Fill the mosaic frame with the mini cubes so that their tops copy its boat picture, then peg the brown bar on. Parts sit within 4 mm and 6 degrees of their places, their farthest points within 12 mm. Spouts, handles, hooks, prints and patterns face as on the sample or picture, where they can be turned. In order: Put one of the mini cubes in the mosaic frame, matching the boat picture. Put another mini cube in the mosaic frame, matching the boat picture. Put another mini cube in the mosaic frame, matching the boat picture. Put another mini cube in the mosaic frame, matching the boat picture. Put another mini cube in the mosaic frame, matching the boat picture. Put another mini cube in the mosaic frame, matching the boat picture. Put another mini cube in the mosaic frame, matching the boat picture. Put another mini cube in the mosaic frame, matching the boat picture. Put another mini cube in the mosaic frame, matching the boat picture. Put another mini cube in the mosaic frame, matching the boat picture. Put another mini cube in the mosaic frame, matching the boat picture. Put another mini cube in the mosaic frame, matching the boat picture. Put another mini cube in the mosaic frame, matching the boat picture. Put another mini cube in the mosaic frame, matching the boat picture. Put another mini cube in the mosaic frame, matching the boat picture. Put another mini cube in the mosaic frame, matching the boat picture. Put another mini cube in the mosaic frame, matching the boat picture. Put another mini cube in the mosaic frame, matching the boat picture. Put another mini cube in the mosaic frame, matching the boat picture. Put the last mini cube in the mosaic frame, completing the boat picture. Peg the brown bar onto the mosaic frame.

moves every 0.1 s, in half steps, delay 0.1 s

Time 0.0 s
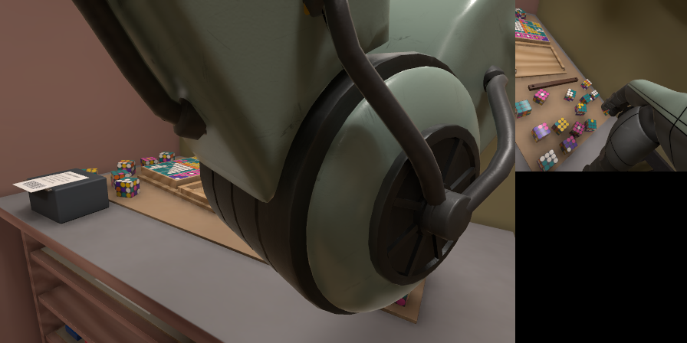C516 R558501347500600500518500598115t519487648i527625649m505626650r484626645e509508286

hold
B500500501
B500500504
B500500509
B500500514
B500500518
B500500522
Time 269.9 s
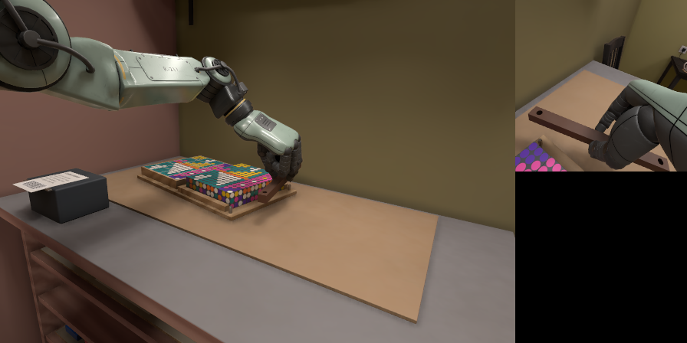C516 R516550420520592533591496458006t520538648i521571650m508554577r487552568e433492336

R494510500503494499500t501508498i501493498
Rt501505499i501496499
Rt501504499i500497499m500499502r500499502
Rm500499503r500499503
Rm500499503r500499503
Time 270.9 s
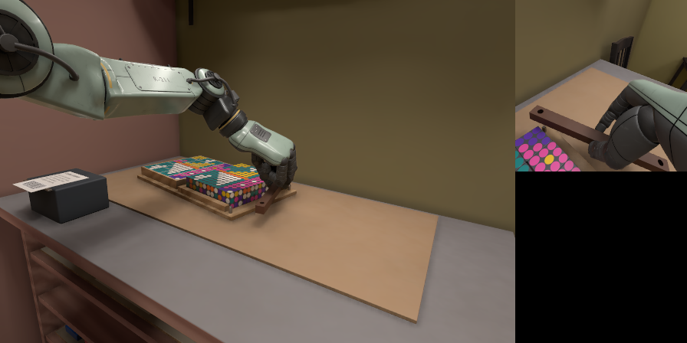C516 R514554420519591536592496462006t520538648i521572650m509553580r487550571e432493333

R500530500499502502500
R498524499
R500518500i501494498
R500514500i501495499r500500501
R500508500m500500501
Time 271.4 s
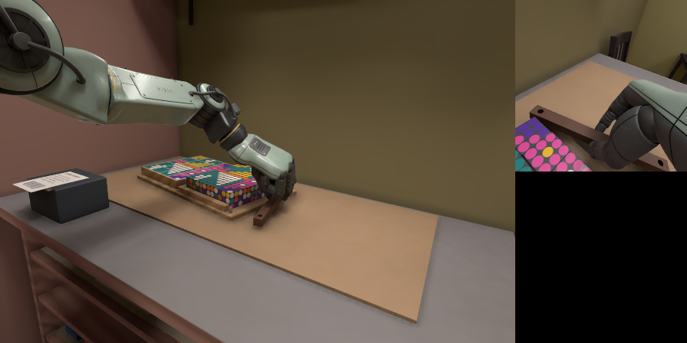C516 R514562420519592535592496460006t520538648i521572650m509553580r487550571e433492336

hold
Ri500496499
hold
hold
hold
Rt501503500i501497499
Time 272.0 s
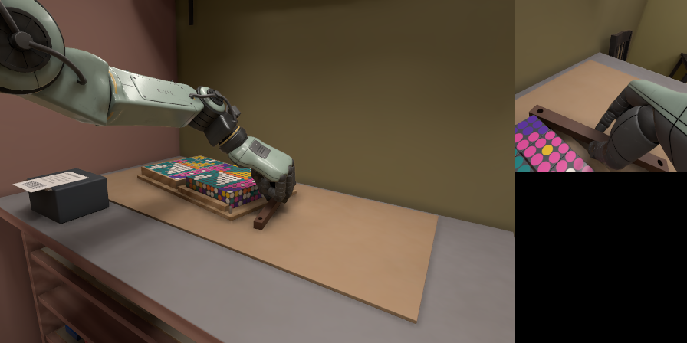C516 R514563420519592535592496460006t520537648i521572650m509553580r487550572e433492336

Rt500501500i500499500
Rt500500499i500501500
Rt500499500
Rt500499500i500501500
Rt500499500i500501500
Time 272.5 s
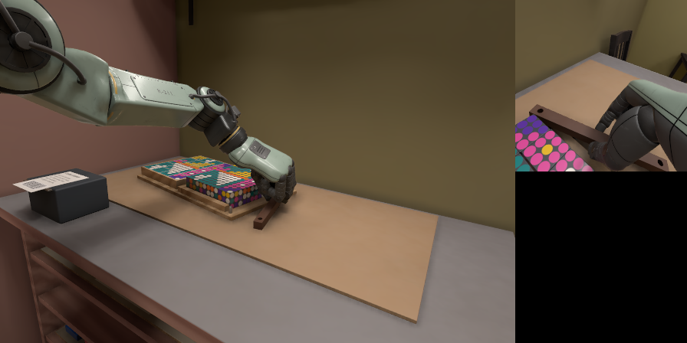C516 R514563420519592535592496460008t520536648i521573650m509553581r487550572e433492336

Rt500497500i499503500
Rt500496500i499504500
Rt500497500i499505500m500500503r500499503
Rt500499500m499499506r500499505
Rt500501500m499499506r500499506
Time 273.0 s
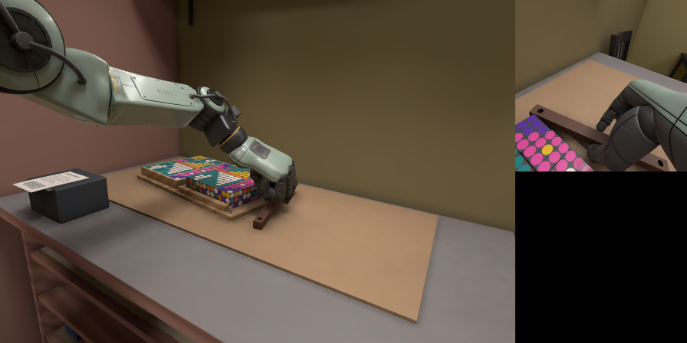C516 R514563420519592535592496460014t520532648i520578650m509553583r487550574e433492336

hold
Rm500500503r500499503
R498500499
R498500495497500501500
R495502485492500503500
R491502475487500506500
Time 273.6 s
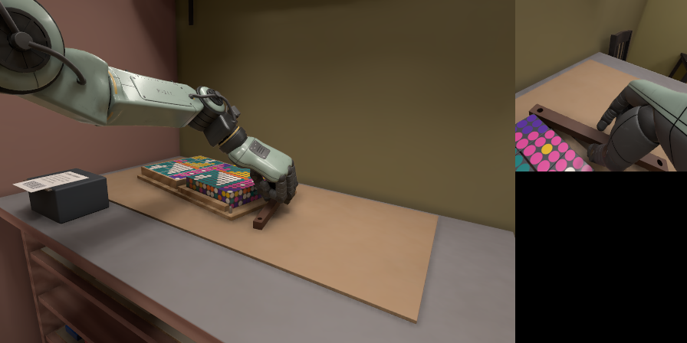C516 R514563420519592535592496460013t520533648i520579650m508552589r487548579e433492336

R485502466483500506500
R483502461479498509500
R484504459477498510500
R485504457477500508500
R483506457477500508500
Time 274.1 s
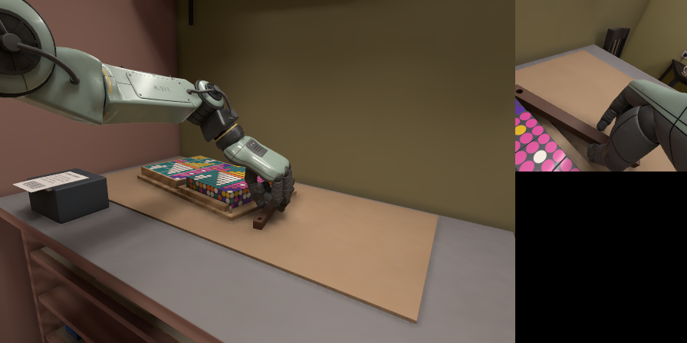C516 R510564410512597519592496462013t520533648i520579650m508552589r487548580e432492334

R484506459477498510500
R485504462477498508500
R486504464480500507500
R488504471484500507500
R492502482490500505500
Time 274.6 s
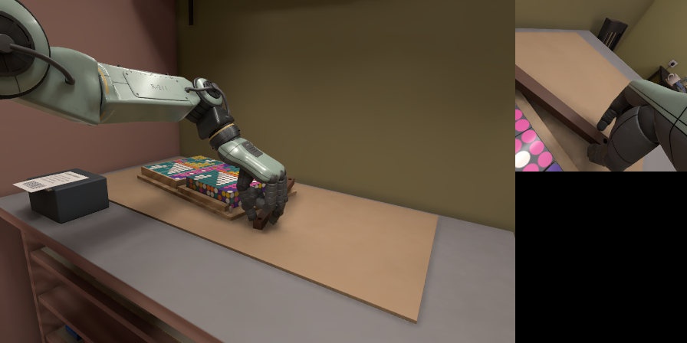C516 R505565398504600499593496463013t520533648i520579650m508552589r487548580e431493332

R497500490
hold
R500500500
Rt500501500i501497500
Rt500504500i501494500
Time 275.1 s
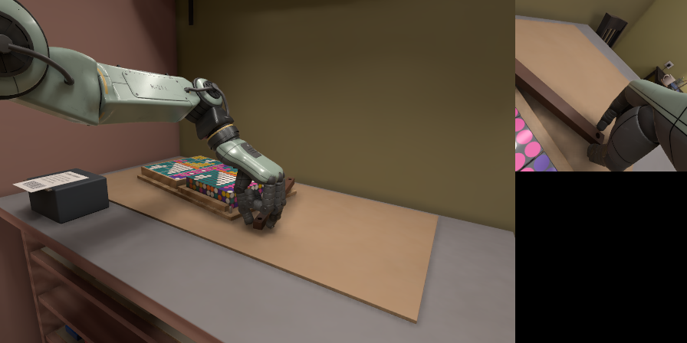C516 R504566395502600494593496463013t520533648i520579650m508552589r487548580e431493332

Ri501494500
Rt500504500i500494500
Rt500503500
Rt500499500i500498499
Rt500505499i501493498m500500499r500500499
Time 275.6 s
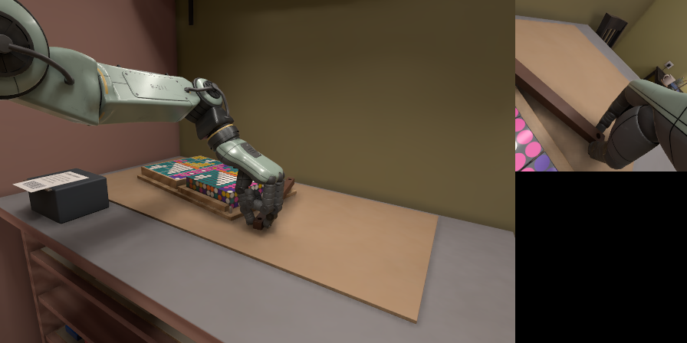C516 R504566395502600494593496463006t520537649i521573651m508552589r487548580e431493332

Rt501511497i502488496m500500496r500500497
Rt501516495i502485495r500500496
Ri502486495m500500496r500500496
Ri502485495m500500496r500500497
Rm500500496r500500497
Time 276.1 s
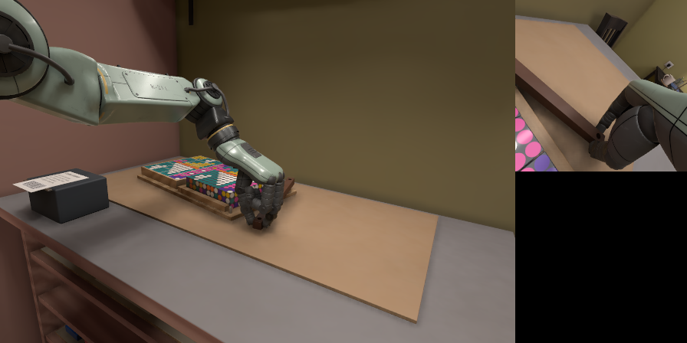C516 R504566395502600494593496463004t520538648i521571650m508552584r487548575e431493332

Rm500500496r500501497
hold
Rm500500496r500501497
R500498500
R498492499m500501497r500501497
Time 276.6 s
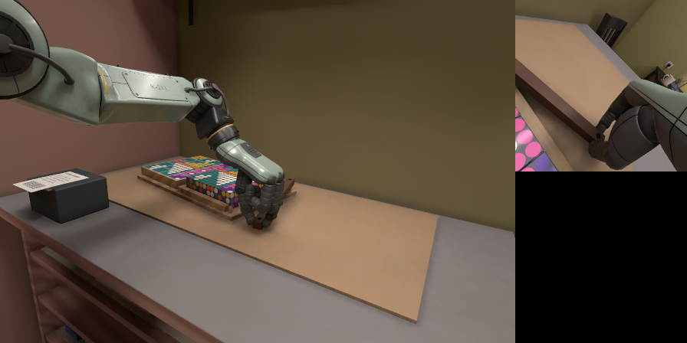C516 R504566395502600494593496463004t520538648i521571650m508553578r487549570e431493332

R496486499500502500500
R490478503500506500500
R482474508499510502500r500502499
R468474515497516501500
R460478521498522499500
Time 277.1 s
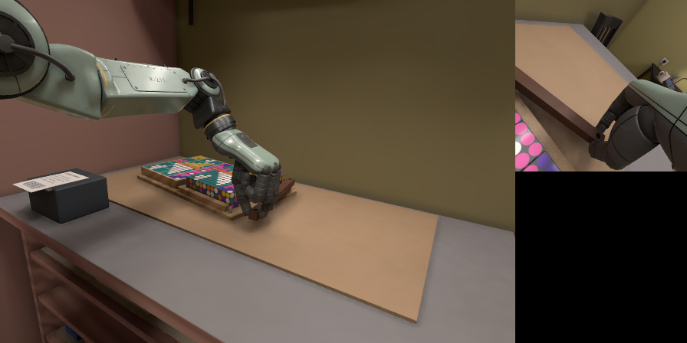C516 R501560396501600494591496458005t520538648i521571650m508554576r487551567e431493333

R458484524500526500500
R459490527500526500500
R464496527499524502500
R472498523499520502500
R481500516500512500500
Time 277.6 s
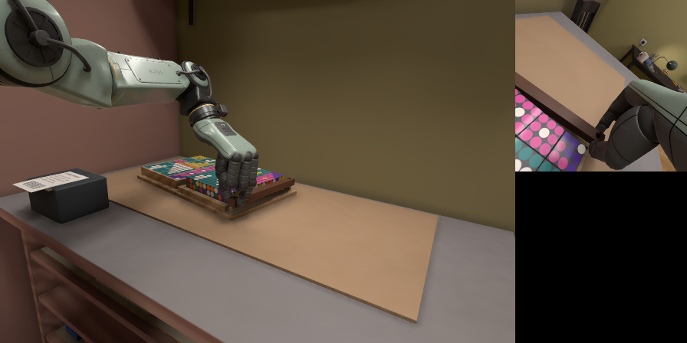C516 R490557403500600493579495438005t519538648i521571650m508554576r487552567e431490342

R488500508500508500500
R494502504501504503500
hold
hold
R500500500500500500500
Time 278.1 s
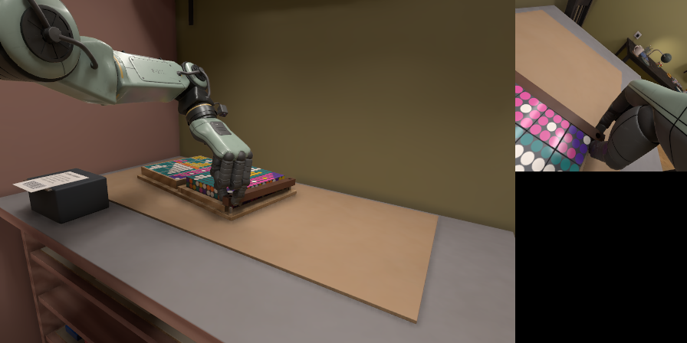C516 R488558405499600493575496434005t520538648i521571650m508554576r487552567e432489346

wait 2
R500502500
R501506498
R501508498
R498508499
R498506499
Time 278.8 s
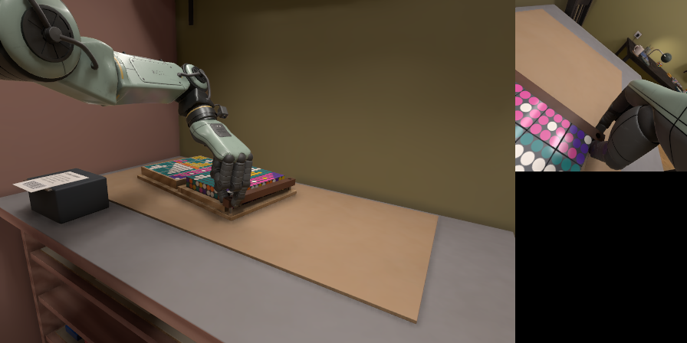C516 R488559405499600493575496434005t520538648i521571650m508554576r487552567e432489346

R500504500t501511497i502489496
Rt500504499i500496499
Rt500499500i500501500
hold
Rt500499500
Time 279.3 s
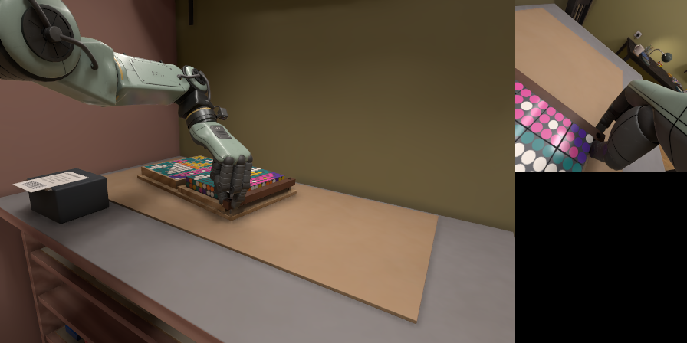C516 R488560405499600494575496434007t519537648i521573650m508554576r487552567e432489346

Rt500499500i500501500
Rt500496500i499503500
Rt500494500i499504499
hold
Rt501495500i500501500
hold
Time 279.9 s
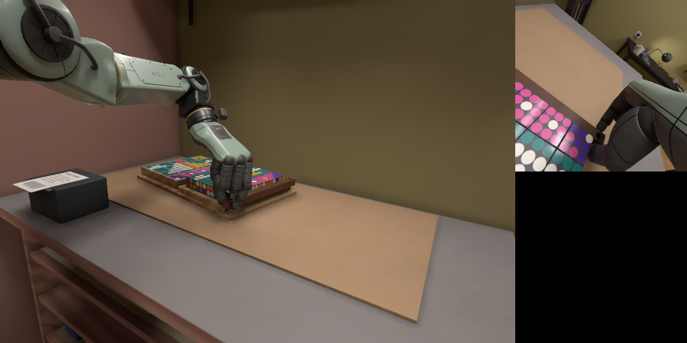C516 R488560404499600494575496434013t519533648i521577650m508554576r487552567e432489346

hold
Rt500498501
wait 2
R500492500t500499501
R500482500
R505476498505500504500t500501500i500502500m500498503r500498504
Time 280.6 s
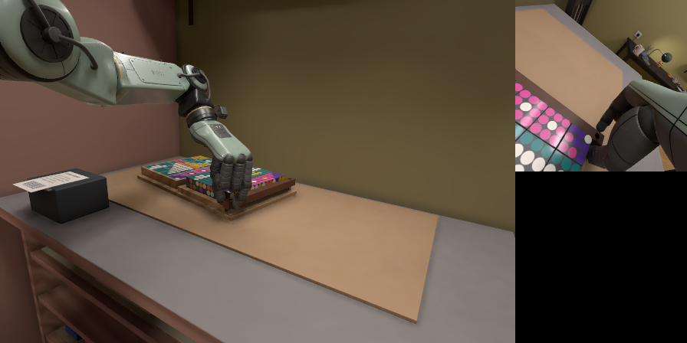C516 R488558404499600494575496434016t520530649i521577650m508553576r487552567e432489346

R513478494511500511500t500502500m500499509r500499506
R521488491516500519500t500503500m500501507r500499506
R528498489520500525500t500502500m500500504r500499506
R530508490520500525500m500500503r500498505
R527512491519500523500r500498505
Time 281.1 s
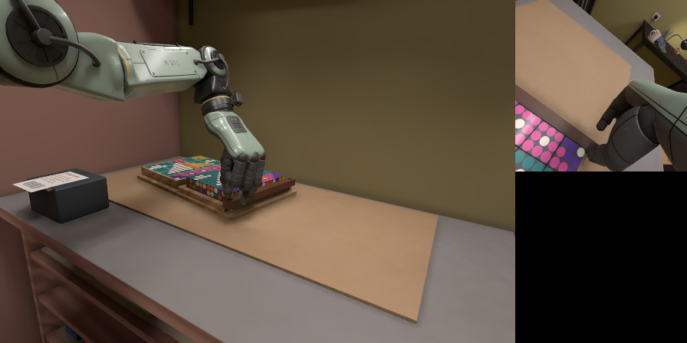C516 R492555403484598507574517435014t520533649i521579650m508552584r487550576e434490341

R515516495512500513500m500500503r500499503
R503520499m500500503
R498522499
R500524500m500500502
R500524500
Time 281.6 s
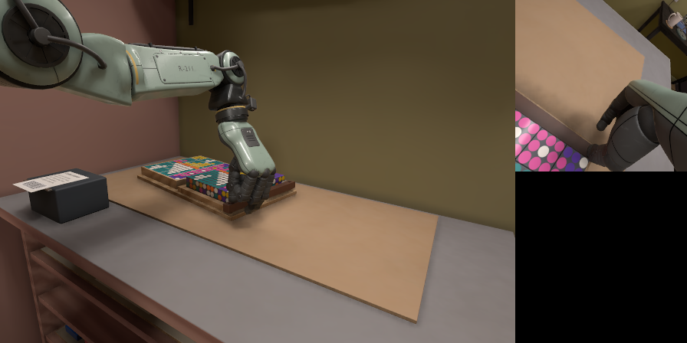C516 R494560402475596514572528437014t520533649i521579650m508552588r487548580e437490338

R500524500
hold
R494522498
Rt502504500
R494522500496500499500t503504500
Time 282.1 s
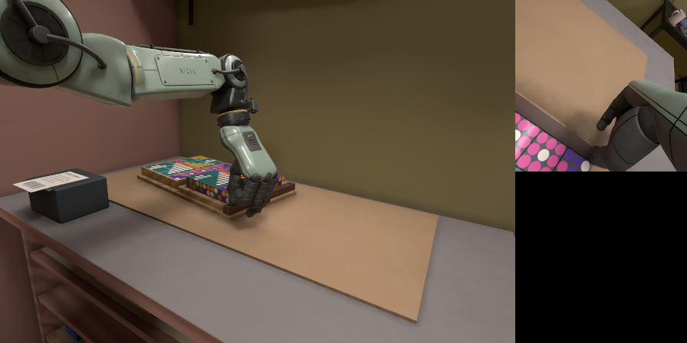C516 R495561403475595516572529437016t518530649i521579650m508552589r487548580e437490339

R494520500t504505500
R494512498
R494502500t504505500
R497492501
R501482503
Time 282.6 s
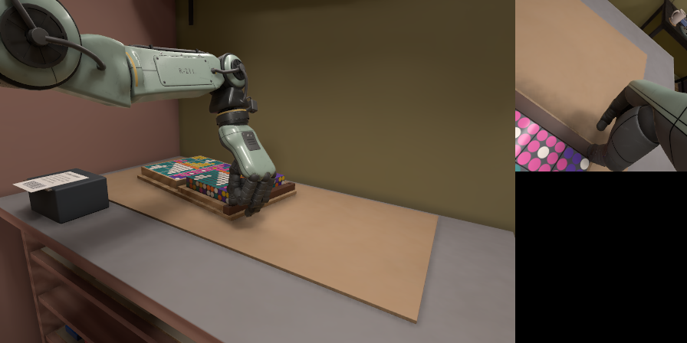C516 R494561403475596515572529437013t520534649i521579650m508552589r487548580e437491338

R510470506502502494500t500501500
R522468515507504492500t499498500
R534482528510504491500t498498500
R545494544511504489500
R553500557511504489500t499499500
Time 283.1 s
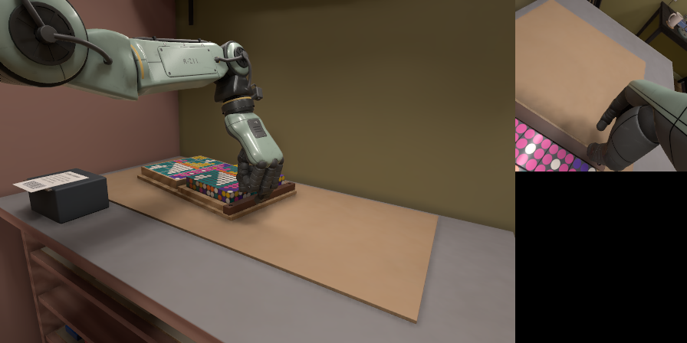C516 R500555408481596521572528437012t520534649i521579650m508552589r487548580e438490340

R557502563513506490500
R558500566513506488500
R557498568513504488500
R556498570513504488500
R555500567513506488500
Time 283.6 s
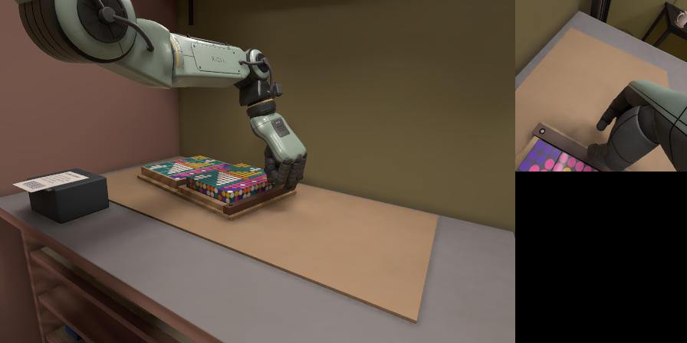C516 R517555426492594532572528437013t519533649i521579650m508552589r487548580e447483352

R546502559513506488500
R533502547513504488500
R520504531510502491500
R510508519507502494500
R503514510
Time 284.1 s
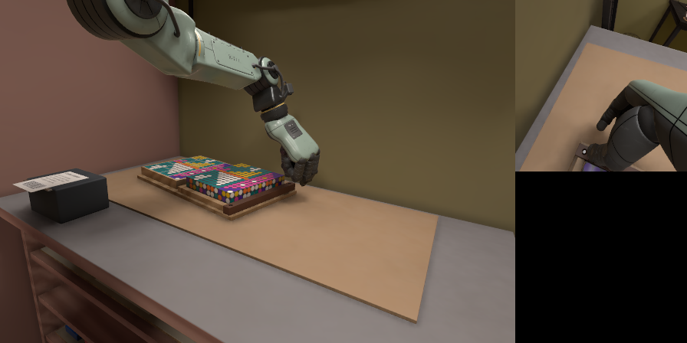C516 R527556439501591542572528437013t519533649i521579650m508552589r487548580e454474363

R499520502
R500524500
R500524500501500498500
R500522500
R499524497
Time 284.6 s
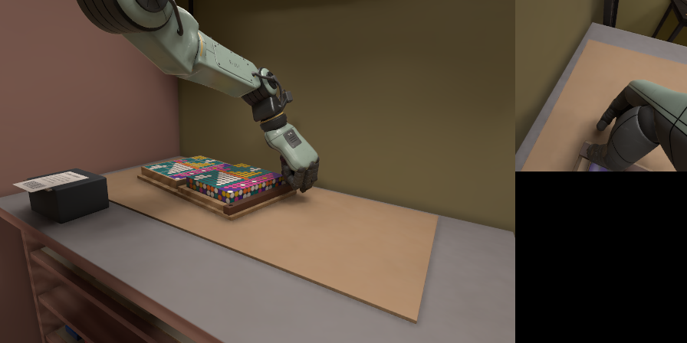C516 R528561441503590543573528437014t519533649i521579650m508552589r487548580e456472365

R496526499
hold
hold
Rt500502500
hold
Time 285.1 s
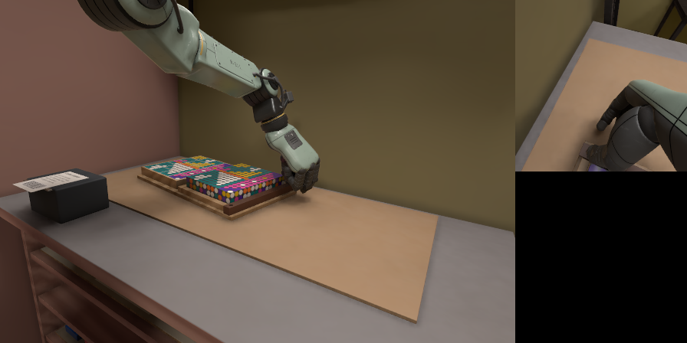C516 R528561440502589545573529438015t519532648i521579650m508552589r487548580e456471366

R496516499
R496506499t500503500
R497490501
R496474499t499501500i499502500
R494464493498496499500t500494500i499506500
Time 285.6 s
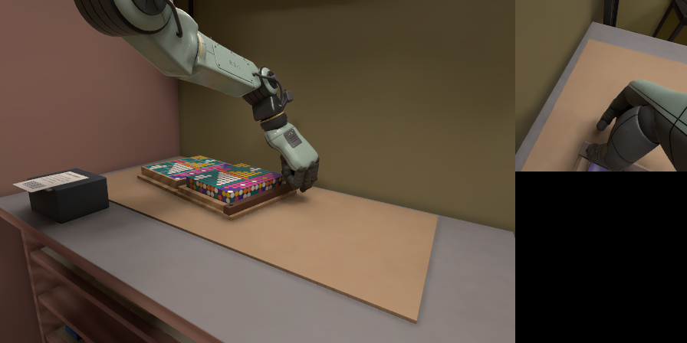C516 R527560440502590543573528437012t520534649i521579650m508552589r487548580e455473365

R490466487500490500500t500490500i499509500
R486462481501486503500t500490500i499508500
R482452476503484503500
R478442474503484503500
R475436471501484503500
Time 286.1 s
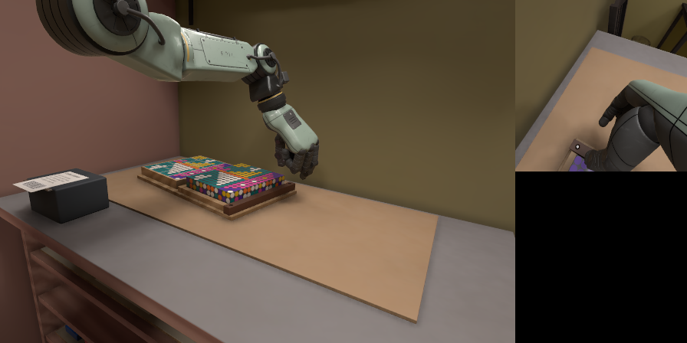C516 R523548436496590544579530446029t519523649i519589650m508552589r487548580e450480355

R475430466501482503500
R473428466502482505500
R476436469502482505500
R480448475501482503500
R487464484501484503500
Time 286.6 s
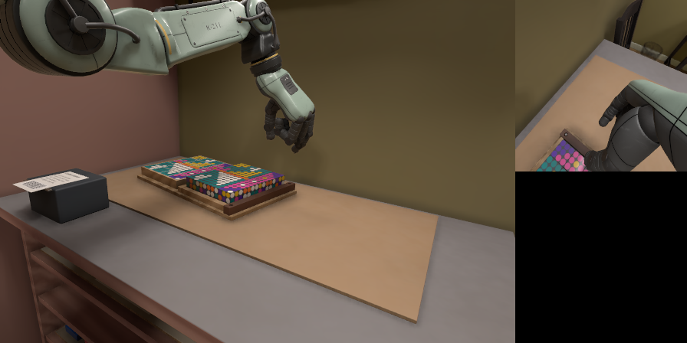C516 R516529427487589544585533460029t519522649i519589650m508552589r487548580e444487344

R491476490500488504500
R496488494
hold
R500500500500498500500
hold
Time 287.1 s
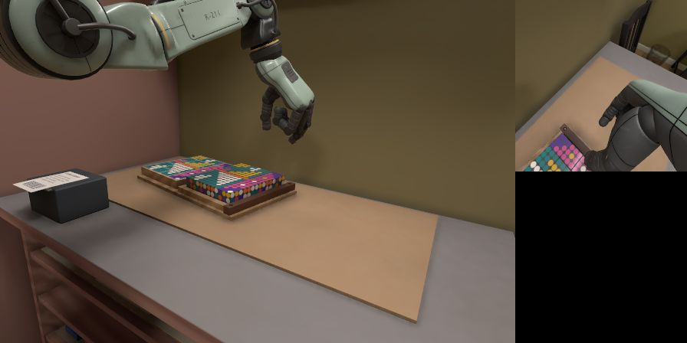C516 R514525425482588543587534466029t519522649i519589650m508552589r487548580e444488342

hold
hold
hold
hold
hold
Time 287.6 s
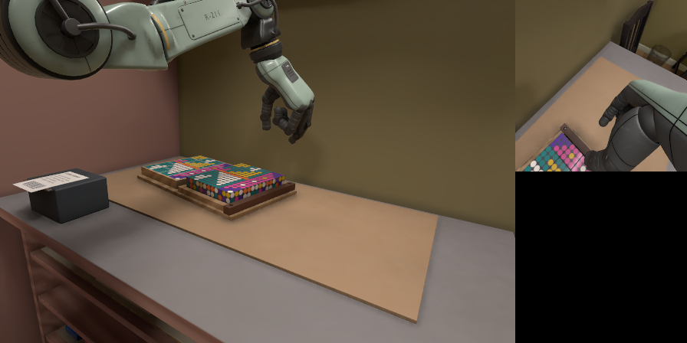C516 R514525425482588543588534466029t519522649i519589650m508552589r487548580e444488342

hold
hold
hold
hold
hold
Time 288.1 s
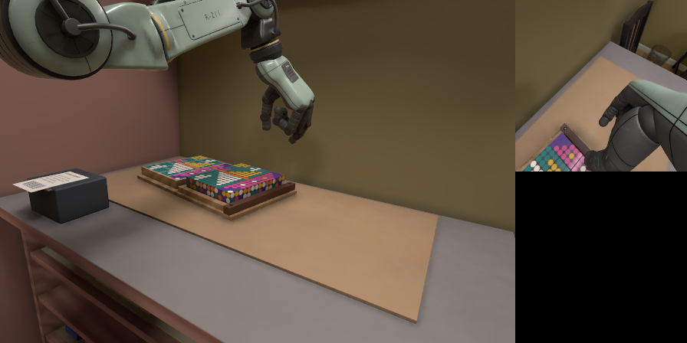C516 R514525425482588543588534466029t519522649i519589650m508552589r487548580e444488342

done
